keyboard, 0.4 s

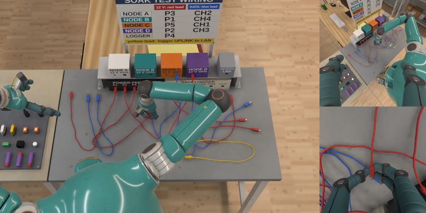R -83 1535 847, -1 100 4, -79 -4 61, 6, tips 0 -14 144, 12 10 146, -12 9 146. L -390 1019 625, 45 78 45, 71 0 -71, 126, tips 0 75 145, 12 -74 147, -12 -74 147. Base. Camera 2433, -2 86 50, 100 2 0

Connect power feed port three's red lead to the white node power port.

R> d8 r34 w10 x6
